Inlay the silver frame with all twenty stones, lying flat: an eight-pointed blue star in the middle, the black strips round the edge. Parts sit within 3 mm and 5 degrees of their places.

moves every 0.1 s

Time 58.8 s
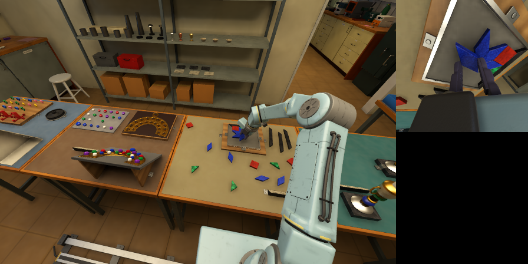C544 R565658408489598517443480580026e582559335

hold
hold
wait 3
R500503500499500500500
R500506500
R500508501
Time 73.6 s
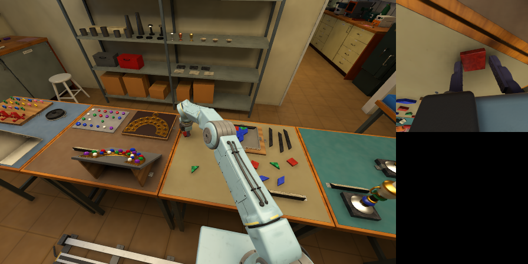C544 R482667420500600501455499589046e517594350

hold
R500501500500500500460
R500500500500500500460
R500500500500500500460
R500500500500500500461
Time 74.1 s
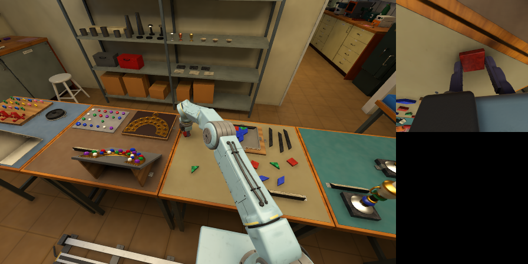C544 R482667421500600501455499589039e517594350

hold
hold
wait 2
R500494500
R503487500500501500500
R513481500500503500500
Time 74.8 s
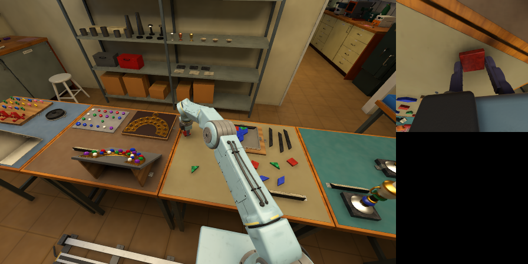C544 R482664421500600501455499589038e517592350

R526479500501505500500
R540481501502507500500
R548486501502508500500
R551493501501509500500
R553497501502510500500
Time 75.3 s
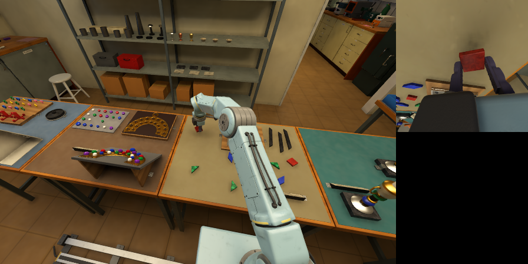C544 R503656421500600503467497594038e531577349

R553499500502510500500
R553499500502510500500
R552500501502510500500
R552500501502509500500
R552500500502509500500
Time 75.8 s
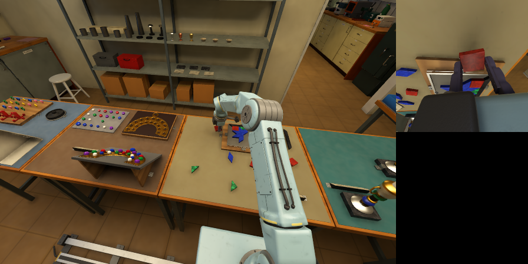C544 R532656422501600507485493599038e548569347

R552500500502510500500
R553500501502510500500
R553500501502510500500
R552500500503509500500
R551500500503509501500
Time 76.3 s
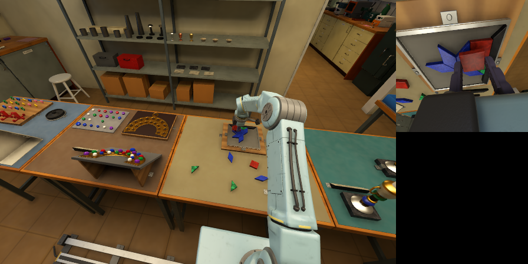C544 R561656422502599511504489599038e563567345

R547501501502508501500
R540502501501507500500
R528503500501505500500
R518503500501504500500
R508502500
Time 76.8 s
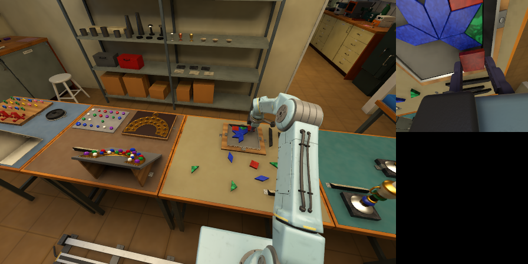C544 R579657422503599514516486598038e573569344

hold
hold
hold
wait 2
R500503500
R501507501
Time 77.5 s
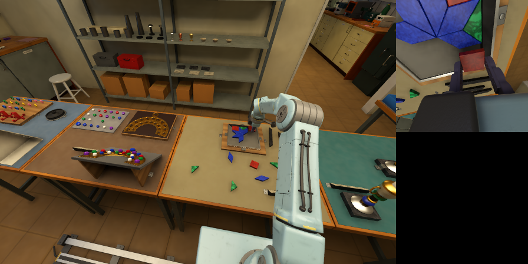C544 R580658422503599514516486598038e573569344

R500508501
R500507501
R499505501
R499504502
R499503501
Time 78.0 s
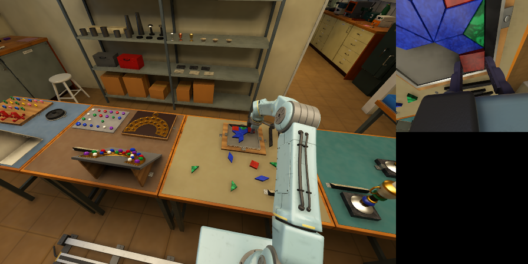C544 R580662423503599514516486598038e573572346

R499503500500500501510
R500502500500500501505
hold
hold
hold
hold
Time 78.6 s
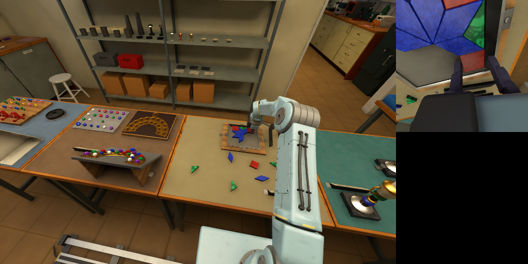C544 R580662423502599514516486598043e573572346

R500493499
R501487496500499500491
R505488481500496499500
R509492465498493499500
R512495453497490500500
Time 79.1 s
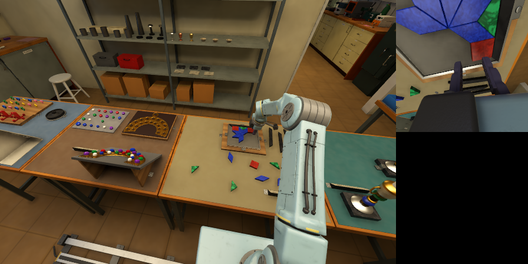C544 R582658415502599513510487599034e576564341

R513498447497489500500
R514499445497489499500
R514499445497489499500
R514500445497489500500
R514500445497489500500
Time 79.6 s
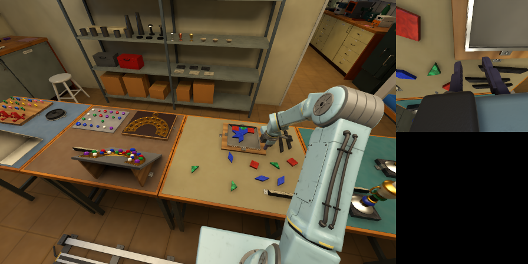C544 R590658386501600508489492599034e584549326

R514500445497489500500
R513500446497489500500
R514500446497489500500
R514500446497489500500
R512503450497490501500
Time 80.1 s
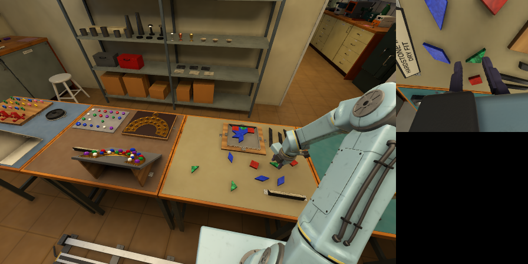C544 R597658359501600504471496596034e591539311

R510507458497492501500
R508510471498494500500
R504510484499497500500
R501507494
hold
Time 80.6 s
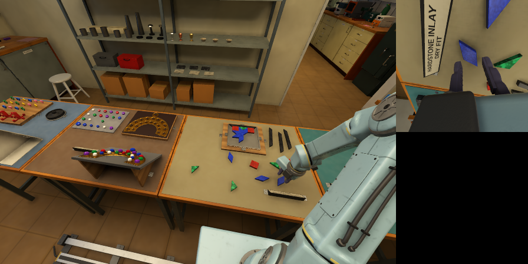C544 R601662342500600501460499592034e595538306

R500500500
hold
hold
R501506500
R501511500500500499500
R501513501
